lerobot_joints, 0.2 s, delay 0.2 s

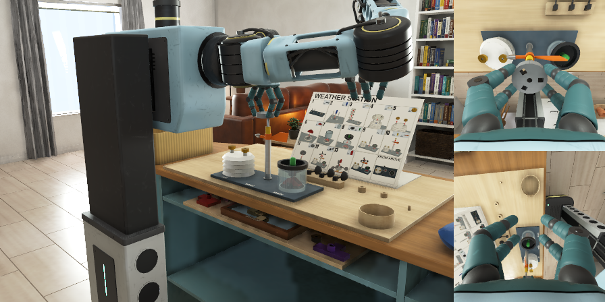R joints 98 80 -74 115 -77 111 42, 384 -351 1188, -1 0 -100, -100 6 1, 34, tips 19 -25 131, 19 25 131, -19 24 131, -19 -25 131. L joints 93 20 -84 100 -86 96 -9, 413 5 1107, 0 0 -100, -1 -100 0, 41, tips 19 29 131, 19 -28 131, -19 -28 131, -19 29 131. Torso joints 787. Base. Camera -542 -847 1292, 66 71 -23, 73 -68 -2
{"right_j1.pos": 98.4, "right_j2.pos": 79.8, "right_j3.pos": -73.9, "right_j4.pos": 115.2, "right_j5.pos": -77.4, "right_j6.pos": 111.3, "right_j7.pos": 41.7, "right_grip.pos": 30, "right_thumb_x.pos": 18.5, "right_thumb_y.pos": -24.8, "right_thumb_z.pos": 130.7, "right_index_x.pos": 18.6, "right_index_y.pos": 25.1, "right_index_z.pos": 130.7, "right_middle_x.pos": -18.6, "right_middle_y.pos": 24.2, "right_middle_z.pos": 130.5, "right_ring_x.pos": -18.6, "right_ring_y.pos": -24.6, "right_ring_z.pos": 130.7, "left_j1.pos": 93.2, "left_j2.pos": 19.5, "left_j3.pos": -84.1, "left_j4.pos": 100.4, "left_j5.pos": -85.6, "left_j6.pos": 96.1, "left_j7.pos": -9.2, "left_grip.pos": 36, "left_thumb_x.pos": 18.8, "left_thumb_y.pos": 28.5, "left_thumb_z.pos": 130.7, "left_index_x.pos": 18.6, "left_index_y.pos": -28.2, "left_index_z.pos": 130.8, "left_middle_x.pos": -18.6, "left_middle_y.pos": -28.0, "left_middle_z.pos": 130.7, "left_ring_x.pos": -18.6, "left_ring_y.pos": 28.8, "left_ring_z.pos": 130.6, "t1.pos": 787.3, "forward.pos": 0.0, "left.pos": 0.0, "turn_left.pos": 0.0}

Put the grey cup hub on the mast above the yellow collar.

{"right_j1.pos": 98.4, "right_j2.pos": 79.8, "right_j3.pos": -73.9, "right_j4.pos": 115.3, "right_j5.pos": -77.4, "right_j6.pos": 111.3, "right_j7.pos": 41.8, "right_grip.pos": 30, "right_thumb_x.pos": 18.5, "right_thumb_y.pos": -24.8, "right_thumb_z.pos": 130.0, "right_index_x.pos": 18.6, "right_index_y.pos": 24.7, "right_index_z.pos": 130.3, "right_middle_x.pos": -18.6, "right_middle_y.pos": 24.5, "right_middle_z.pos": 130.6, "right_ring_x.pos": -18.6, "right_ring_y.pos": -24.4, "right_ring_z.pos": 130.8, "left_j1.pos": 93.0, "left_j2.pos": 18.8, "left_j3.pos": -84.4, "left_j4.pos": 97.3, "left_j5.pos": -86.2, "left_j6.pos": 96.0, "left_j7.pos": -12.0, "left_grip.pos": 23, "left_thumb_x.pos": 18.3, "left_thumb_y.pos": 17.1, "left_thumb_z.pos": 128.4, "left_index_x.pos": 19.6, "left_index_y.pos": -10.2, "left_index_z.pos": 125.8, "left_middle_x.pos": -17.6, "left_middle_y.pos": -10.0, "left_middle_z.pos": 125.7, "left_ring_x.pos": -17.6, "left_ring_y.pos": 11.8, "left_ring_z.pos": 126.6, "t1.pos": 787.3, "forward.pos": 0.1, "left.pos": 0.0, "turn_left.pos": 0.0}
